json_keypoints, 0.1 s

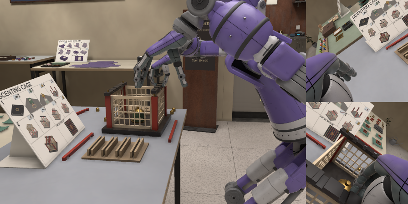R 458 -132 206, 1 -1 -100, 100 -5 2, 21, tips 15 29 124, 24 65 125, 6 65 125, -10 41 61. L 368 440 325, 0 0 -100, -100 0 0, 96, tips 15 12 123, 21 -106 124, 4 -106 125, -13 -107 122. Base. Camera 258 1232 481, 16 -95 -25, -99 -16 -2
{"right": {"points": [455.8, -130.1, 325.9, 437.0, -130.7, 205.6, 478.2, -132.7, 206.2], "thumb": [15.1, 28.8, 123.9], "index": [23.5, 65.5, 125.0], "middle": [6.2, 64.7, 125.3], "ring": [-9.6, 40.6, 61.1]}, "left": {"points": [367.7, 439.8, 445.4, 309.7, 439.8, 325.4, 425.7, 439.7, 325.5], "thumb": [15.0, 12.0, 123.1], "index": [21.1, -105.7, 124.2], "middle": [4.0, -106.2, 125.3], "ring": [-12.6, -106.9, 121.5]}, "base": [0.0, 0.0, 0.000]}

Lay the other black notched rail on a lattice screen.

{"right": {"points": [454.8, -130.2, 316.9, 443.5, -131.3, 196.7, 469.7, -132.4, 197.1], "thumb": [15.1, 32.4, 123.1], "index": [23.2, 64.2, 124.4], "middle": [6.1, 62.6, 124.5], "ring": [-9.6, 40.6, 61.0]}}
